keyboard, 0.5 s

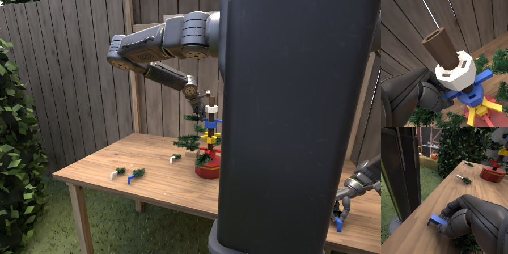R 511 513 600, -17 86 -48, -94 0 34, 7, tips 12 30 104, 19 50 105, 5 50 105, -8 34 51, -17 33 46. L 59 256 991, 16 99 -2, -26 2 -96, 7, tips 13 -27 105, 21 -46 106, 5 -48 105, -8 -36 47, -18 -35 42. Base. Camera 541, 0 29 96, 100 0 0

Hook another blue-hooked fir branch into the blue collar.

R> r15 w2 x7 ring 0 1 -3 little 0 1 -2 L> z2 thumb -4 17 6 index 3 -11 4 middle 1 -9 4
